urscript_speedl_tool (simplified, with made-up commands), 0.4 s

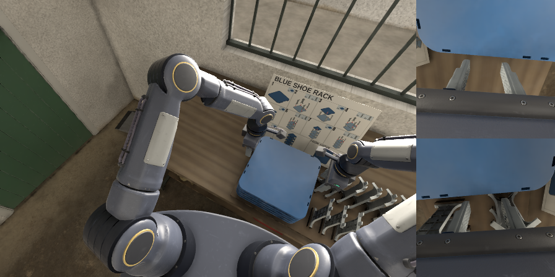R 421 708 266, -5 100 2, 50 1 86, 50. L 174 706 409, 4 100 -3, -50 0 -87, 50. Base. Camera 834, 0 84 54, 100 0 0

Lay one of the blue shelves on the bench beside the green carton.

right: speedl(in_tool([0.024, 0.000, 0.039, 0.00, 0.00, 0.00]), a=5)
right: rq_move(139)
left: speedl(in_tool([0.023, 0.001, 0.041, 0.00, 0.00, 0.00]), a=5)
left: rq_move(140)
set_base([0.000, 0.000, 0.000])
